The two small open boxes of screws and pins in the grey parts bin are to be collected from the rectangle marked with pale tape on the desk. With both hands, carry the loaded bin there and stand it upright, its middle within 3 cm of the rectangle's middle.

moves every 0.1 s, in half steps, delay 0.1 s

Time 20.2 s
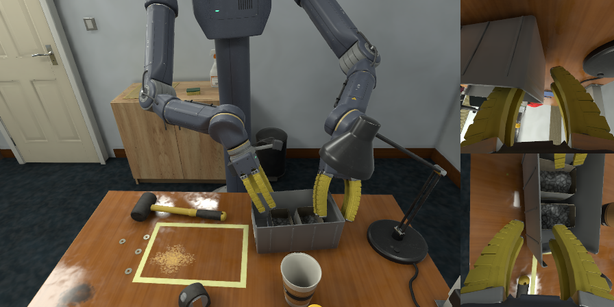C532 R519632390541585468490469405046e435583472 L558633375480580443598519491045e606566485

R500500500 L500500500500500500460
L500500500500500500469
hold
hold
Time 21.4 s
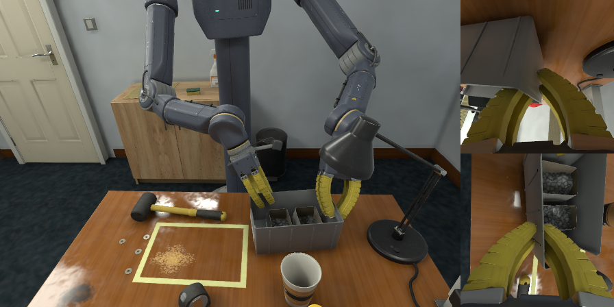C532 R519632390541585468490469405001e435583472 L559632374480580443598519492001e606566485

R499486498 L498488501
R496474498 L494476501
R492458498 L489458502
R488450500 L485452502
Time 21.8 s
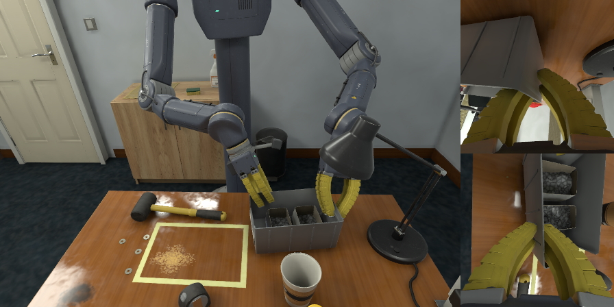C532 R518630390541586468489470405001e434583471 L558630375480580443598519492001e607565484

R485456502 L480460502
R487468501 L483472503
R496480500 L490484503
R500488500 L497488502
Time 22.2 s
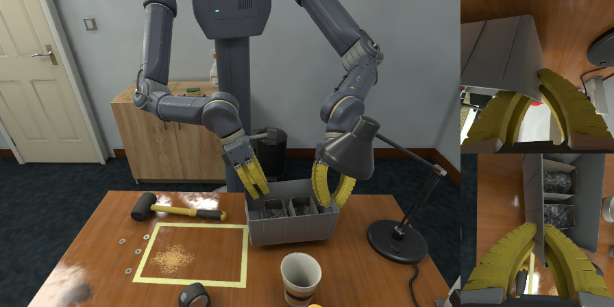C532 R515623391541586468489470405001e430582471 L555623375480580443598519492001e608564484

hold
hold
R491488501 L488492503500500500500
R475482501 L472488504
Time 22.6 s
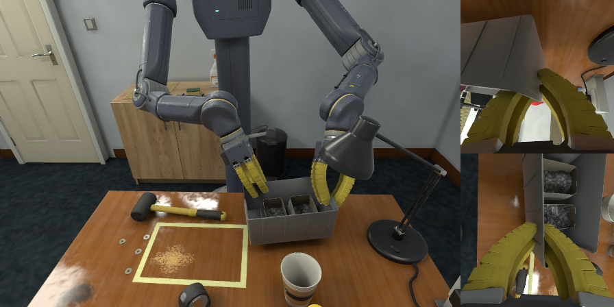C532 R514623391541586468489470405001e430582471 L554623375480580443598519492001e608564483

R454478501497498499500 L451482503
R439476498e441488502 L436478500
R420470493 L417476497498500501500e455500478
R405470488498496501500 L405478492e439500471
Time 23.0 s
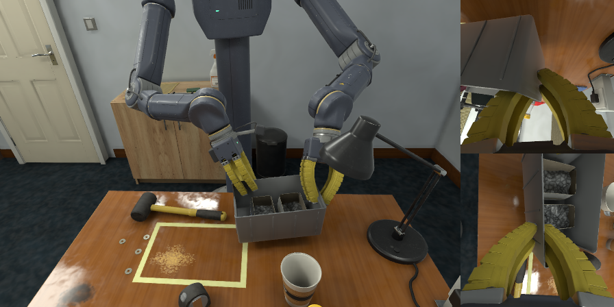C532 R503620391541585468489470405001e418580472 L544620375480580444598518492001e601564480

R401478481 L400484486497498499500e426498469
R402486474497496499500 L401490481e419496468
R402492471497496499500 L401494476498500501500e412494468
R402496471 L403500475498500501500e407492471
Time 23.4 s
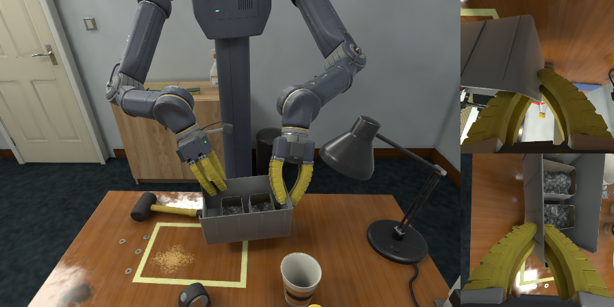C532 R482617386542586469491470405001e404575473 L523617372482580443598518494001e583564473

R404506470 L403510475498498501500e400488475
R409516470496496500500 L407520475e396486479
R420528474 L421530479e401486485
R438534480 L435536484e412488491
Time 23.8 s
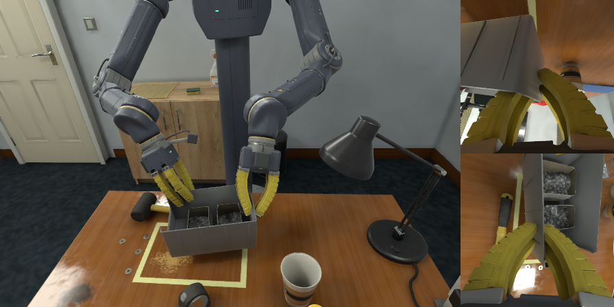C532 R462621380542585470493470405001e397573475 L503621366482580443598519496001e561561468

R462536490 L458540492e434492497
R479534496 L477538497
R495526499498500501500 L492530502
R500518500 L498520501
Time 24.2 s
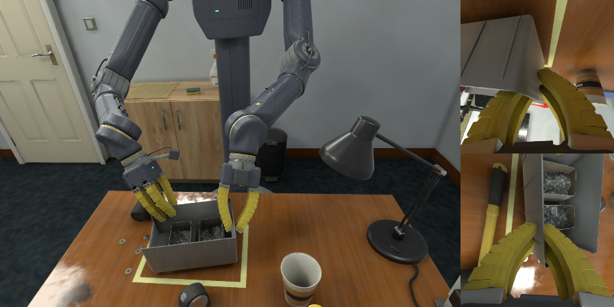C532 R454630378542585470493470405001e397574476 L495630364482580443598519495001e550560468

R502510499 L498512501
R500508500 L499510503
hold
hold
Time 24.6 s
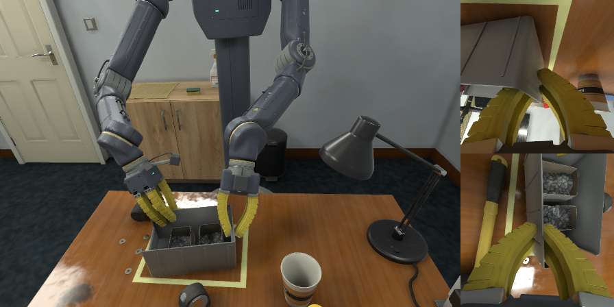C532 R454632378542585469494469405001e398575476 L495632364482579442598519495001e548559468

R502506499500500500540 L499506503502500499540
R502504499500500500540 L499506503502500499540
R502502499499502498540 L499504503500502500540
R502502499499502498540 L500502504500502500540
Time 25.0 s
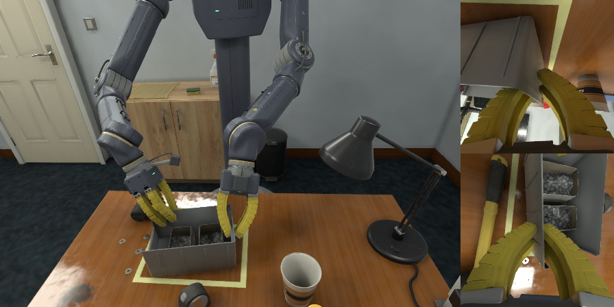C532 R454632378542585469494469405001e398575476 L495632363483580442598519496001e548559468

R502500499500500500540 L500502504500502500540
R500498500500500500540 L504500502500500500534
R496488500500502500540 L501490509
R488476503500502500540 L499474519
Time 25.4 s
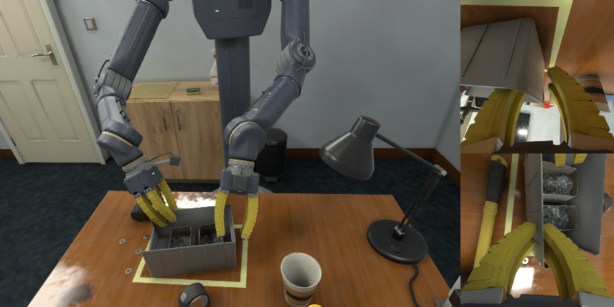C532 R454631377542585469494469405017e397574476 L495632364482580442598519495050e550561469

R480456505 L501456534
R473438509 L502442547
R467424519 L505432560e571520515
R468420528 L506428566
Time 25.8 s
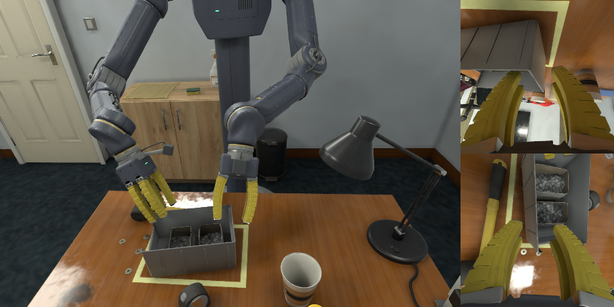C532 R450620379542585468493468405050e389570477 L495621373482579442598519495050e564566472

R473426537 L510432568
R479436540 L509442564
R483452535 L511456551
R490468527 L509472536
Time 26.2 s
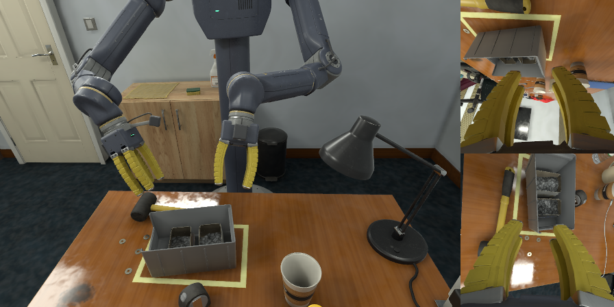C532 R444605387542585468493468406050e377563481 L497607387482579442598519495050e575569476

R497484515 L504486519
hold
R500500500
hold
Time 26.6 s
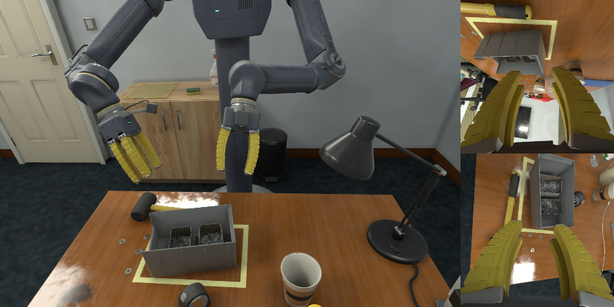C532 R443602389542585469493469405050e376562482 L498605390482580442598519495050e576570476

L500500500
hold
hold
hold
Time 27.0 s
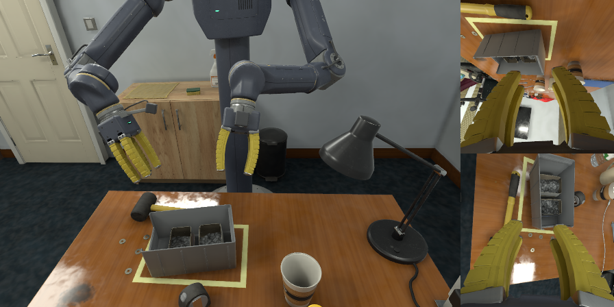C532 R443602389542585469493469405050e376562482 L498605390482580442598519495050e576570476

hold
hold
hold
hold
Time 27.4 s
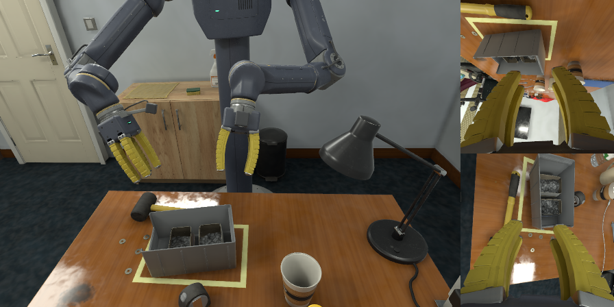C532 R443602389542585469493469405050e376562482 L498605390482580442598519495050e576570476

done
